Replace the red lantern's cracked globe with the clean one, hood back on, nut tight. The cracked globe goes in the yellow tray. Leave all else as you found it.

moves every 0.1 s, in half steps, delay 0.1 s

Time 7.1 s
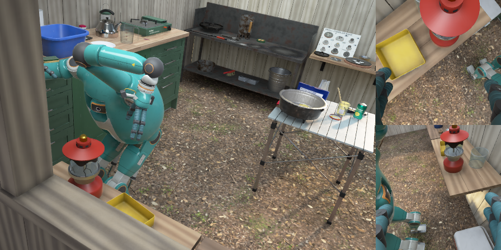C529 R351645586565560453437507422126t500425646i512574647m488574647e293671652 L467645507475596489467502594126t500575645i512426647m488426647e415596546

hold
R500494500e499488508 L500494500e497512486
R502480501e496466522 L502482501e493528463
R501464503499500502500e498444529 L502466501499500502500e494528453
R501450503e499432530 L502452501e501514458
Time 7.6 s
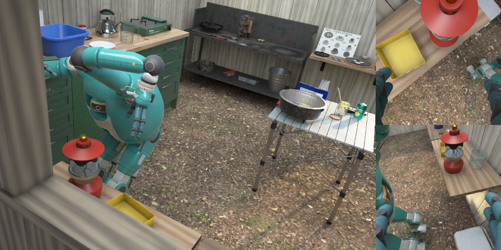C529 R352641586565560453437506422126t500425646i512574647m488574647e292664656 L467641507474596489467502594126t500575645i512426647m488426647e414600540

R501440503497500501500e501424526 L501440503497500501500e507488477
R502442501e502430522 L501442503e507468498
R499452502e506442517 L501452503e505460508
R499458502e508448518 L502458501e506458511
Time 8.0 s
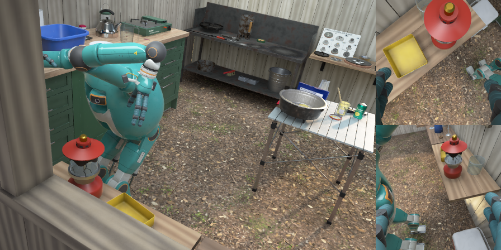C529 R352628587564560452437505422126t500425646i512574647m488574647e293649660 L467629508474596488467503594126t500575645i512426647m488426647e415595538

R500462500e510450519 L500462500e506460511
R501464498e512450519 L498464499e504464512
R499470497e515454523 L499468497e503466514
R495488496503500499500e513468522 L497486497503500499500e501478513
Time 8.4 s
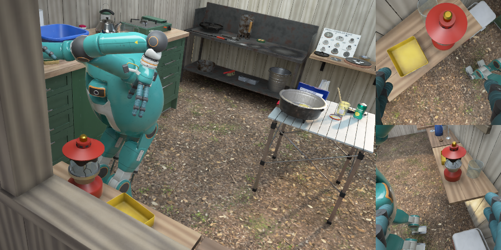C529 R352620587564560452437505422126t500425646i512574647m488574647e296639664 L467620508474596488467503594126t500575645i512426647m488426647e416587541

R495504496503500497500e508490514 L498502495
R497508497 L497506497
L498500499500500500500
hold
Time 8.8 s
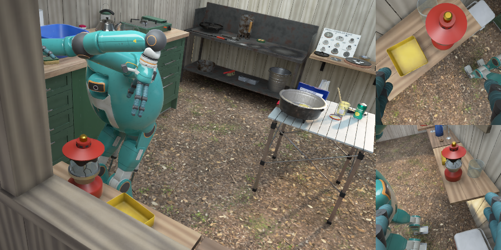C529 R351621586565560453438507422126t500425646i512574647m488574647e297638666 L467621507475596489467502594126t500575645i512426647m488426647e416586541

hold
hold
B500503501
B499508503
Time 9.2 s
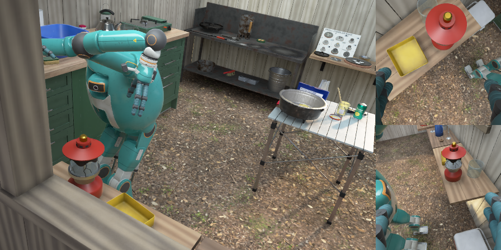C529 R351621586565560453438507422126t500425646i512574647m488574647e297638666 L467621507475596489467502594126t500575645i512426647m488426647e416586541

B498512505
B498516506
B497520508
B497524509
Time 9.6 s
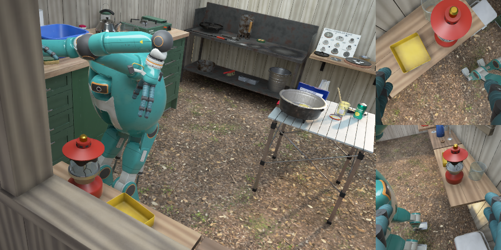C529 R358621581566560454439507421126t500425646i512574647m488574647e302637660 L475621504475596489465502594126t500575645i512426647m488426647e424586538

B496527511
B496530512
B495533513
B495535514
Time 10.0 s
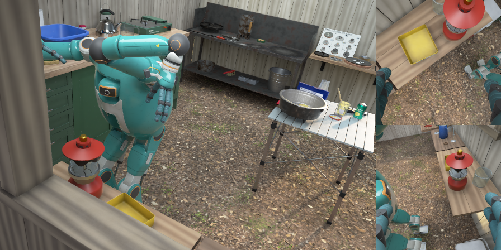C529 R369621573567560456441507419126t500425646i512574647m488574647e309637652 L488621500475596488463502593126t500575645i512426647m488426647e434586532

B495537514
B495537515
B494538515
B494538515
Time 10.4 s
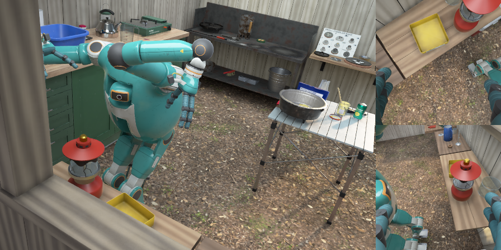C529 R388621560569560460446507416126t500425646i512574647m488574647e326637634 L511621493476596487458502591126t500575645i512426647m488426647e457586522

B494538515
B495537515
B495536514
B495534513
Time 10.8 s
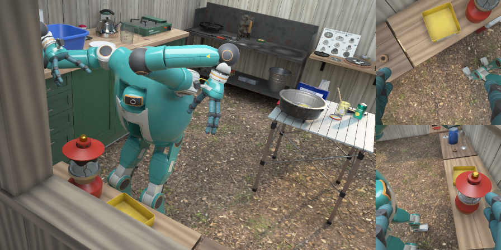C529 R406621550571560463449507414126t500425646i512574647m488574647e340637621 L531621488476596486454502589126t500575645i512426647m488426647e476586515

B496531512
B496528511
B496525510
B497523509
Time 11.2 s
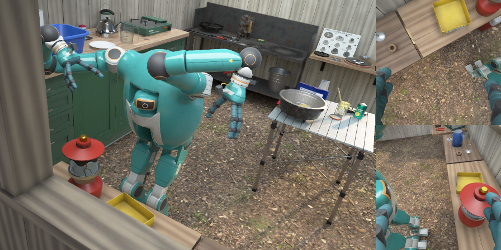C529 R419621542572560465452507412126t500425646i512574647m488574647e352637612 L547621485477596485451502587126t500575645i512426647m488426647e491586510

B498519508
B498515506
B498510504
B499505502
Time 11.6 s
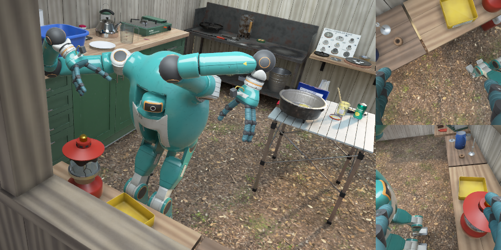C529 R427621538573560467454507412126t500425646i512574647m488574647e358637606 L556621484477596484450502586126t500575645i512426647m488426647e499586507

hold
hold
hold
hold
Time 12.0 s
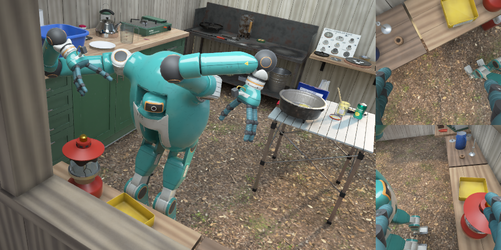C529 R427621539573560467454507412126t500425646i512574647m488574647e358637606 L556621484477596484449502586126t500575645i512426647m488426647e499586507

hold
R517498496506506502500t500506500i500494500m500494500 L506492524506498502500t500493500i500507500m500507500e502468516
R534494489511514506500t500512500i500488500m500488500e500488489 L513484550509498504500t500491501i500506501m500506501e509436538
R553490486515520510500t500511500i500489500m500489500e509450460 L520476576512496507500t500490503i500508502m500508502e517412556
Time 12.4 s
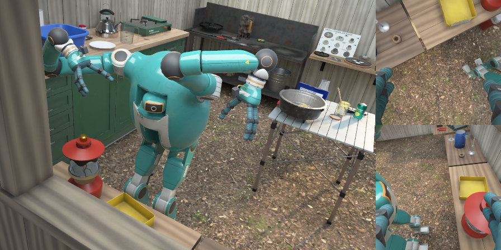C529 R431620537570562465449509414119t500431646i512567647m488567647e359635604 L557619489476596487449498586121t500569646i512431647m488431647e500579511

R563490481521524512500t500509499i500490499m500490499 L525472593519496507500t500500499i500502499m500502499e529402569
R562494477523528513500t500507500i500489500m500489500 L526472600521496508500t500499499i500503499m500503499e532418563
R559488475521528512500t500506500i500489500m500489500 L528466601521496508500e534440545
R552492475522528510500t500506500i500488500m500488500 L528468601521496508500t500498499i500503499m500503499e535460526
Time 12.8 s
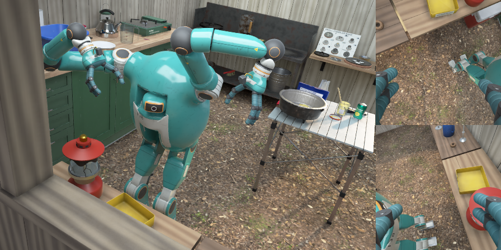C529 R443619533557574464433517427095t500442646i512554647m488554647e363621591 L563613510470596499446484583114t500566646i512435647m488435647e507562524

R546496475522528510500t500507500i500489500m500489500 L526470600521496508500t500497500i500503500m500503500e534476511
R539498472521528512500t500507500i500489500m500489500 L527468602521496508500t500486502i500511502m500511502e535478509
R530504471520528514500t500508500i500488500m500488500 L525468602522496509500t500499500i500501500m500501500e537474514
R522504470521528512500t500508500i500488500m500488500 L521464602522496509500t500492501i500508501m500508501e536470522
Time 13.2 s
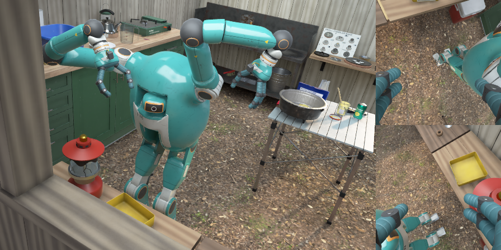C529 R452619527543584466418520446073t500450646i512541647m488541647e371609579 L569607532465593512445469578099t500558647i512442648m488442648e515556527

R516506470521528512500t500509500i500495500m500495500 L517464601523494507500t500505499i500496499m500496499e533482508
R506510466521528512500t500509500i500495500m500495500 L510460598525494507500t500504499e534504479
R499512463521528512500t500509500i500496500m500496500 L503456598527494508500e539518459
R489516462521528512500t500503500i500499500m500499500 L496454595527494508500e542526452
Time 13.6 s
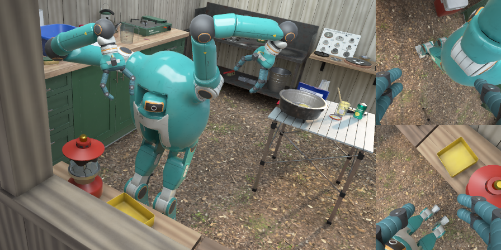C529 R453621520529592473407520468055t500460646i512533647m488533647e380602571 L571598554459587526444453568106t500562646i512439647m488439647e522555525

R481518461520528514500t500509498i500491498m500491498 L490450595528492511500e548526452
R468522460520528514500t500503500i500499500m500499500 L480448593528492511500e548526458
R458526458518528513500t500505500 L471448587529492509500e541522466
R447532454518528513500t500510498i500494499m500494499 L455446579531492508500e528524470
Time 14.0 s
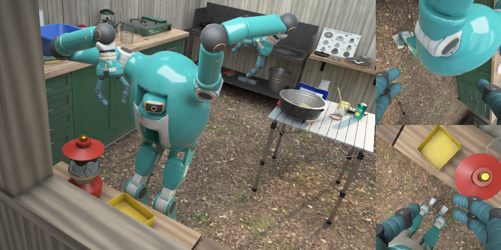C529 R447626511515598484401513491047t500466645i512530647m488530647e386600566 L567587574451578539444437554107t500563646i512438647m488438647e532560517

R439530453518528513500t500502500i500501500m500501500e520480493 L441444570531490510500e522526470
R426540453520528514500e518484492 L424446554529490509500e502528471
R423532456517524513500 L415450538527492508500e477520483
R434532464514520509500 L404460517522494509500e451526481
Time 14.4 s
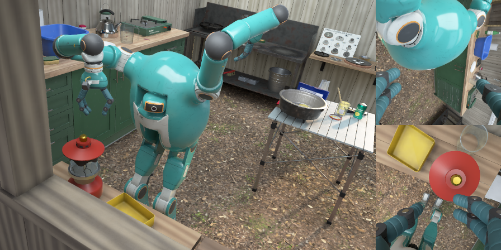C529 R432633502503600496401504511044t500469645i512530646m488530646e390598564 L553576587443566550445425536108t500563646i512438647m488438647e532564512

R452524475508514507500e512500492 L394470496516494508500e455542468
R475510486e508492497 L394480481511494506500e479564449
R494500493499502502500 L398490470507494505500e493572446
L398500459504494506500e492578448
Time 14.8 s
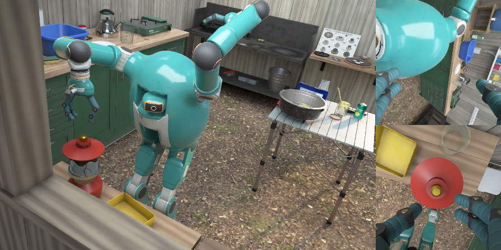C529 R425637498500600500402500518045t500468645i512530646m488530646e392598563 L530571584439559553447420527108t500563646i512438647m488438647e525576503

L399504457500496506500e496572456
L401512451496496505500e496574460
L407520445494496504500e506576462
L410526444492498505500e513574466
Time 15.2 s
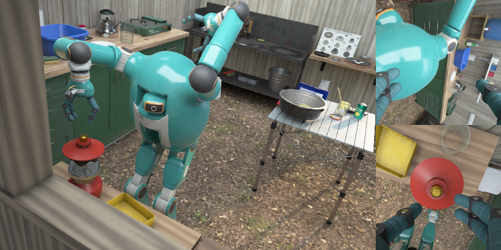C529 R425637498500600500402500518045t500468645i512530646m488530646e392598563 L511573576436557551449418527108t500563646i512438647m488438647e524587497

L413532441489498506500e515572472
L418538441486498508500e522568476
L422544440485498507500e518564481
L425552437483498506500e519564484
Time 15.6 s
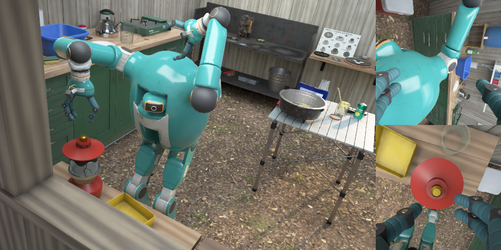C529 R425636498500600500402500518045t500468645i512530646m488530646e392598563 L490581562432559544453419535108t500563646i512438647m488438647e528606489

L429554439480498507500e511564487
L434558438478500507500e519560490
L435562439477500509500e524560492
L439568440477498509500
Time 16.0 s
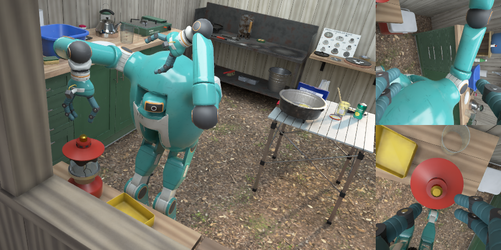C529 R425637498500600500402500518045t500468645i512530646m488530646e392598563 L475594548429561536457423547108t500563646i512438647m488438647e532620487

L447572443475498510500
L452580445472500511500
L458584448470500510500
L462588447470500510500
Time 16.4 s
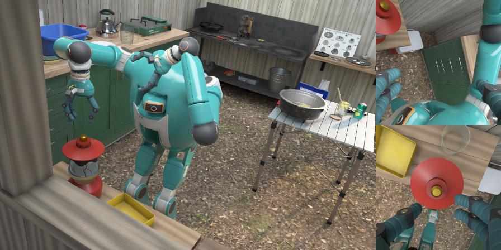C529 R425636498500600500402500518045t500468645i512530646m488530646e392598563 L464611536424561524463430561108t500563646i512438647m488438647e534637488

L462588447470500510500
L464586450470500510500
L465582452470500510500
L472568461476500508500e522568526
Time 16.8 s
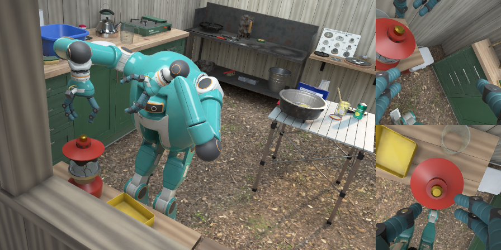C529 R425636498500600500402500518045t500468645i512530646m488530646e392598563 L456629525420559511468442575108t500563646i512438647m488438647e540655492

L480548473483500506500
L489526485490500503500
hold
hold
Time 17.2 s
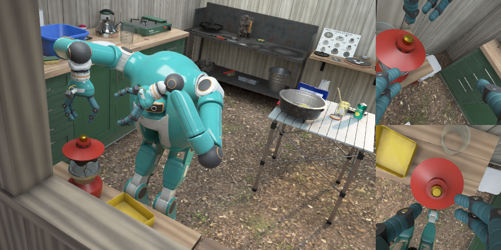C529 R425636498500600500402500518045t500468645i512530646m488530646e392598563 L453636521418557506470448580108t500563646i512438647m488438647e542661495

hold
L500526494492500503500
L499554485484502509500
L500582477474502512500
L501598470469502514500
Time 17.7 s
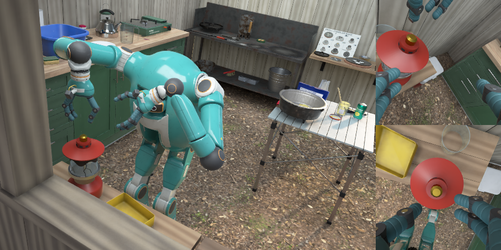C529 R425636498500600500402500518045t500468645i512530646m488530646e392598563 L453643518416554503472453584108t500563646i512438647m488438647e550670500

L499606468466502515500
L498608467466502517500
L498610467464502516500
L499610468464502516500
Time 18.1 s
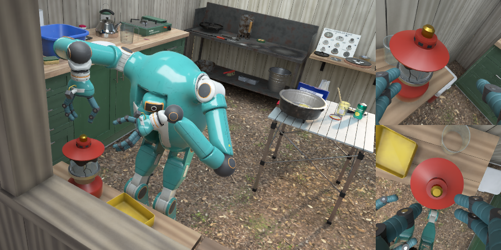C529 R425636498500600500402500518045t500468645i512530646m488530646e392598563 L452663512411545493478470593108t500563646i512438647m488438647e563683514

L499606468466502515500
L499604470466502515500
L499584474472502513500
L501562481481500510500
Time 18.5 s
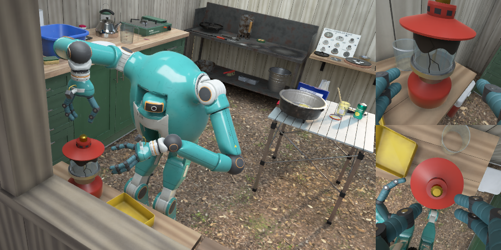C529 R425636498500600500402500518045t500468645i512530646m488530646e392598563 L452688504406530484482494598108t500563646i512438647m488438647e577691532

L500532489490500505500
L499510497
L500500500500500500500
L500500500
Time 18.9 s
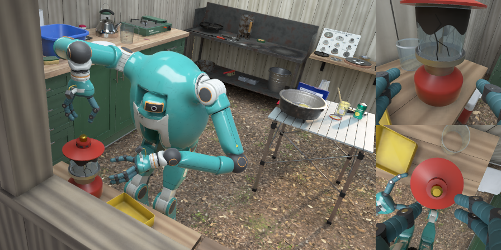C529 R425636498500600500402500518045t500468645i512530646m488530646e392598563 L452694502405526482482500598108t500563646i512438647m488438647e578691533

Rt500504500i500496500m500496500 L496500499
R500506500t500505500i500495500m500495500 L475506497
R502512501 L453516493
R501516498t500503500 L431522489
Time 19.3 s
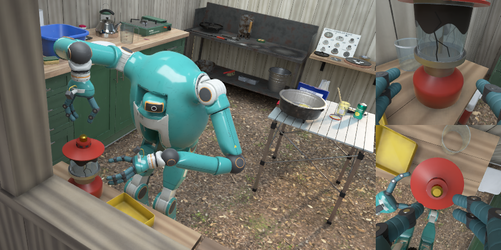C529 R425638498500600500402500518037t500472645i512526646m488526646e392599563 L447696502405526483482500598108t500563646i512438647m488438647e573693533

R501516498t500510497i500493498m500493498 L419528488
R503516499t500504499i500497499m500497499 L429524490
R503516499t500499501i500500501m500500501 L445518492t500494500i500504500m500504500
R503516499i500503501m500503501 L457512494t500493500i500505500m500505500
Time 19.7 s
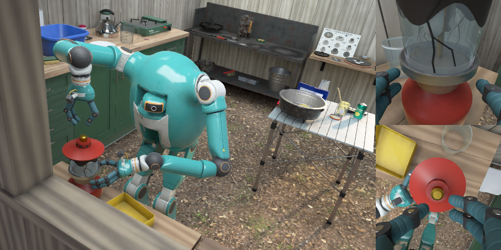C529 R426641498500600500402500518028t500477644i512523646m488523646e391600562 L432701500405526483482500598106t500562646i512439647m488439647e559698531

R502518501 L464510493i500505500m500505500
R502516501 L481506495t500498500i500505500m500505500
R503516499 L494502500i500505500m500505500
R503516499 Lt500499500i500505500m500505500
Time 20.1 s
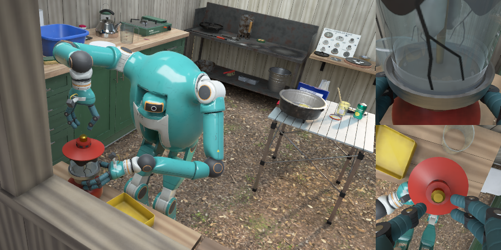C529 R426645498500600500402500518033t500474646i512525646m488525646e391602562 L427702499405526483482500598094t500557646i512445647m488445647e554698530

R503516499 Lt500498500i500505500m500505500
R501514498 Lt500497500i500505500m500505500
R500512500 Lt500496500i500505500m500500501
Lt500496500i500505500m500499500
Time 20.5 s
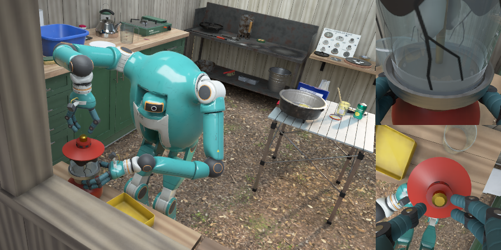C529 R426648497500600500402500518033t500474646i512525646m488525646e390604562 L427702499405526482482500598087t500554646i512451646m488448646e554698530

R500502500 Lt500496500i500505500
Lt500497500i500505500
Lt500497500i500501500
Lt500497500i500499500
Lt500497500i500499500
Lt500497500
hold
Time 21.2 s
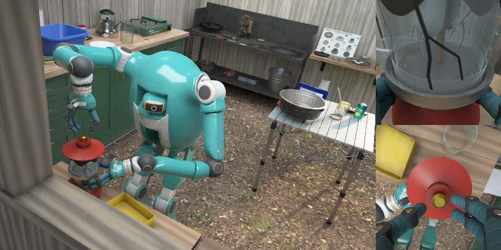C529 R426648497500600500402500518033t500474646i512525646m488525646e390604562 L427702499405526483482500598080t500547646i512452646m488447646e554698530

Lt500498500
hold
R500506500 Lt500496500i500506500m500506501
R500518500 Lt500487499i500513500m500513501
R500530500t500503499i500499500m500499500 Lt500479497i500519499m500520500
R502532501t500514496i500491498m500491498
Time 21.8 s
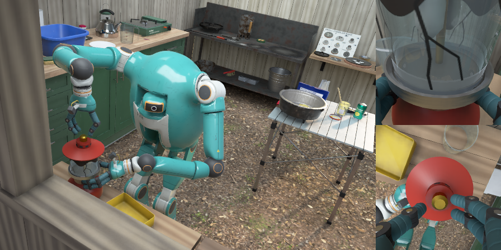C529 R426651497500600500402500518033t500475646i512525646m488525646e389606562 L427702499405526482482500598075t500545646i512455647m488450647e554698530

R501526503t500503499i500499500m500499500 Lt500478497i500519498m500518499
Rt500513495i500489497m500489497 Lt500477497i500520498m500518499
R498504499t500495502i500501501m500501501
Rt500494502 Lt500477496
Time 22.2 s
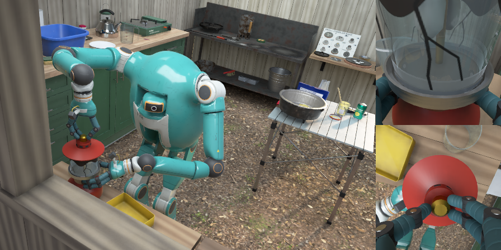C529 R427655498500600500402500518020t500482644i512520645m488520646e389608562 L427702499405526482482500598074t500544646i512455647m488451647e554698530

Rt500506499i500495499m500495499
Rt500522491i500484494m500483494
Rt500533482i500475489m500475489
Rt500529484
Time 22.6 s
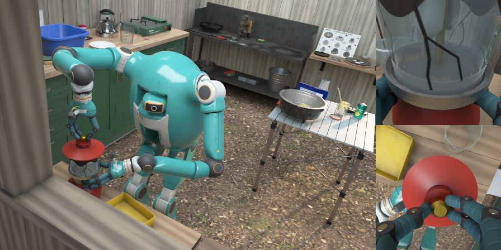C529 R427655497500600500402500518017t500483644i512517645m488519645e389608562 L427702499405526482482500598074t500544645i512455647m488451647e554698530

R500498500500490500500t500529483i500477490m500475489
R499498502500470500500t500529484
R500498500500454500500
R500498500500448500500
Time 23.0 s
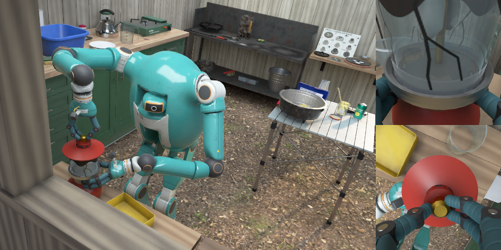C529 R427655498500600500400500504016t500484644i512517645m488518645e389608562 L427702499405526482482500598074t500544645i512455647m488451647e554698530

R500498500500458500500e500496500
R498498499500478500500
hold
hold
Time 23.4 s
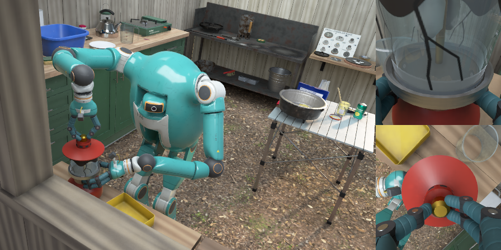C529 R427655498500600500402500480016t500484644i512517645m488518645e389608562 L427702499405526482482500598074t500544645i512455647m488451647e554699530

R498498499500486500500
R500498500500466500500t500527485i500479491m500477490
R500498500500436500500
R500498500501408498500t500526487i500480492m500478491
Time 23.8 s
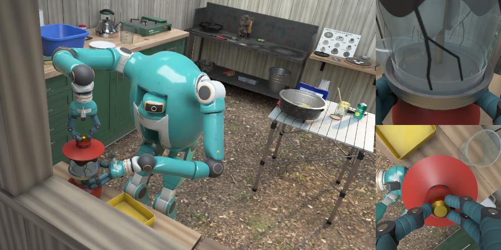C529 R427655498499600500410500456016t500484644i512517645m488518645e389609561 L427702499405526482482500598074t500544645i512455647m488451647e554699530

R498498499501394498500t500525487i500481492e499502502
R498498499501394498500i500481493m500479492
R500498500500394500500t500525488
R500498500501394498500
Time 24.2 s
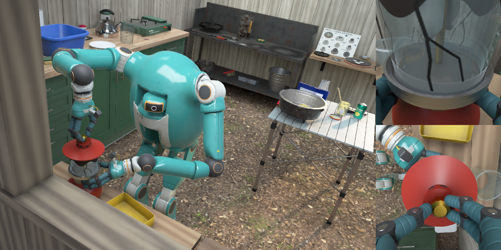C529 R426655498500600500458500409017t500483644i512517645m488518645e389609562 L427702499405526482482500598074t500544645i512455647m488451647e554698530

R498498499501392498500
R498498499501392498500e498502499
R500498500500392500500
R500498500500392500500
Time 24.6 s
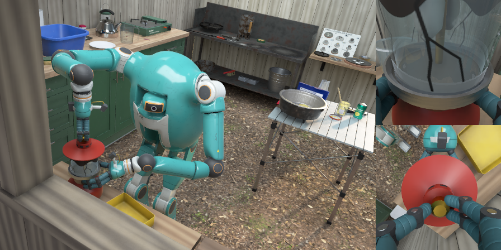C529 R426655498500600500544500410017t500483644i512516645m488518645e388611561 L427702499405526482482500598074t500544645i512455647m488450647e554699530

R501498498501392498500
R501498498501392498500e503500499
R501498498501394498500
R501498498500394500500
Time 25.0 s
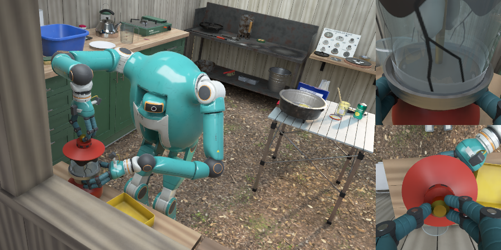C529 R426655498500600500595500468017t500483644i512516646m488518646e388612561 L427702499405526482482501598074t500544645i512455647m488451647e554698530

R501500498500392500500
R501498498500392500500
R503498499501392498500e503498497
R503498499501392498500
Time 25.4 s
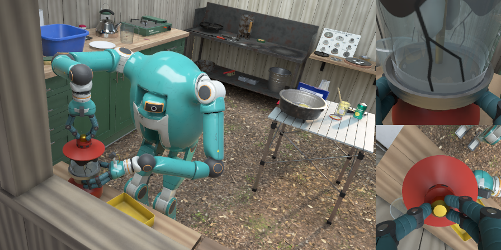C529 R425655498500600500589500545017t500483644i512516646m488517646e388613561 L427702499405526482482501598074t500544645i512455647m488451647e554698530

R503498499500392500500
R503498499500394500500
R503498499500394500500e503498497
R503498499500392500500
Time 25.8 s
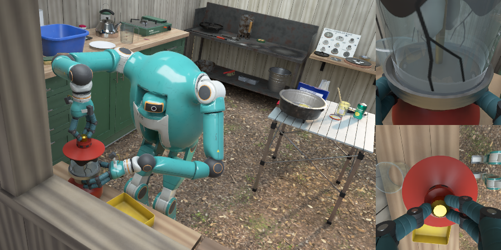C529 R426655497500600500532500595017t500483644i512516646m488518646e389614561 L427702499405526482482500598074t500544645i512455647m488451647e554698530

R503498499500390500500
R503500499500400500500t500519491i500486494m500485494
R502498501500432500500t500507498i500495499m500495499
R500498500500470500500t500499500i500501500m500501500
